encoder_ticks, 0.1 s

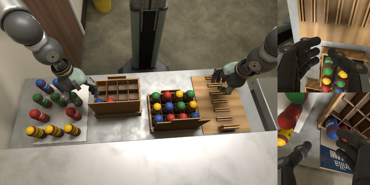R joints 88 66 -110 107 -52 -7 1, 518 -326 175, 22 18 -96, -60 80 1, 48, tips 0 -34 145, 23 32 147, 0 32 146, -23 32 147. L joints 94 36 -118 94 -69 9 -34, 500 229 172, -16 0 -99, 99 -2 -15, 15, tips 0 17 145, 23 -15 146, 0 -15 146, -23 -15 146. Torso joints 929. Base. Camera 767 -141 769, -39 4 -92, 8 100 1
3052,2799,792,3266,1453,1967,2055,48,0,-34,145,23,32,147,0,32,146,-23,32,147,3123,2456,702,3116,1264,2153,1658,15,0,17,145,23,-15,146,0,-15,146,-23,-15,146,929,0,0,2048

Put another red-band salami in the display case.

3055,2814,784,3187,1463,2019,1984,48,0,-34,145,23,31,147,0,32,146,-23,31,147,3122,2456,702,3116,1264,2153,1658,15,0,17,145,23,-15,146,0,-16,146,-23,-15,146,929,0,0,2048
